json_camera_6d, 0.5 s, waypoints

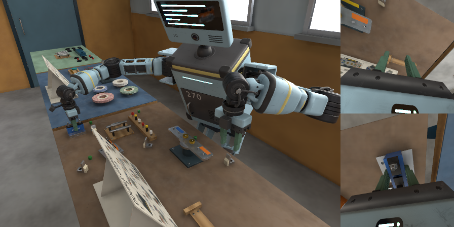R -534 76 1323, 4 88 47, -54 -38 75, 40. L 203 102 804, 4 89 46, 64 33 -70, 44. Base. Camera 701, -3 -88 -47
{"right": {"position": [-0.534, 0.076, 1.323], "rotation": [-0.843, 0.279, -0.459, -0.536, -0.382, 0.753], "gripper": 0.040}, "left": {"position": [0.203, 0.102, 0.804], "rotation": [0.771, -0.318, 0.552, 0.636, 0.333, -0.696], "gripper": 0.044}, "base": [0.000, 0.000, 0.000]}

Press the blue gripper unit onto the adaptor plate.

{"right": {"position": [-0.514, 0.030, 1.280], "rotation": [-0.763, 0.330, -0.556, -0.646, -0.342, 0.683], "gripper": 0.000}, "left": {"position": [0.203, 0.102, 0.804], "rotation": [0.630, -0.379, 0.678, 0.776, 0.263, -0.574], "gripper": 0.044}, "base": [0.000, 0.000, 0.000]}
